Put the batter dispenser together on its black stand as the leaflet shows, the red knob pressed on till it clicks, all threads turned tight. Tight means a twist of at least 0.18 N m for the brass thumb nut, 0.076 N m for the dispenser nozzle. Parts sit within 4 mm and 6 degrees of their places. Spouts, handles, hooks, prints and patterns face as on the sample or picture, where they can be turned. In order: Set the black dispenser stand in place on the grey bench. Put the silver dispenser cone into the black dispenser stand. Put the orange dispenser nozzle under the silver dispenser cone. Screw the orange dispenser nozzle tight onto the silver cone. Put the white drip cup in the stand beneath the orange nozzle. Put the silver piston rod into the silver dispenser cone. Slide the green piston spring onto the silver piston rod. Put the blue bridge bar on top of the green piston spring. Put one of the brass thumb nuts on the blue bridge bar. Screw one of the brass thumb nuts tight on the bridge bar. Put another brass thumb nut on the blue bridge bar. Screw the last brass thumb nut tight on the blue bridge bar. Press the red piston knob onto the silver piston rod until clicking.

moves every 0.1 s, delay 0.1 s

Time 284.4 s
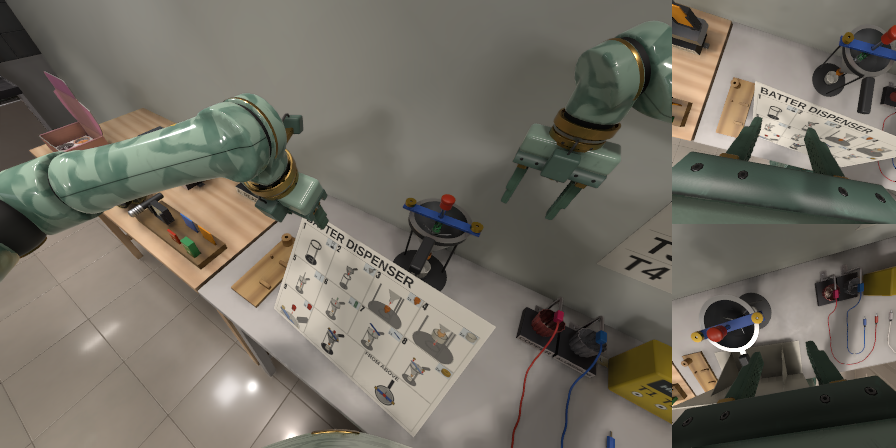C547 R585583335500600500582500442060e627534276 L488587335520591537585502448060e409553299 E500547

hold
hold
hold
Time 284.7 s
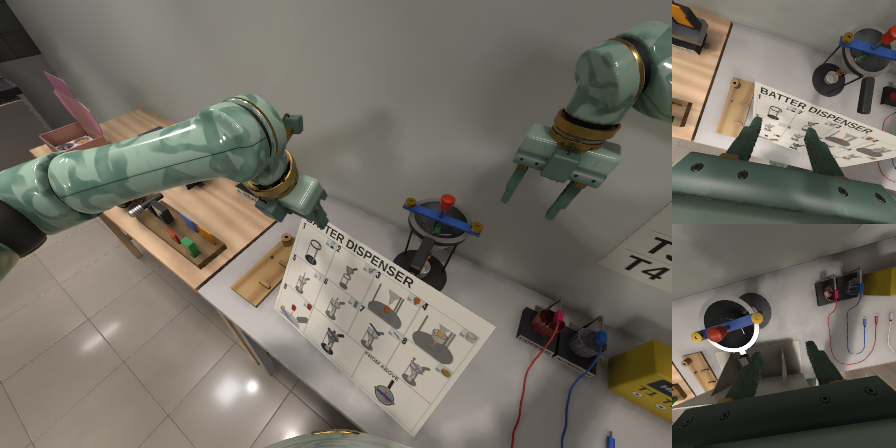C547 R585583335500600500582500442060e627534276 L488587335520591537585502448060e409553299 E500547

done
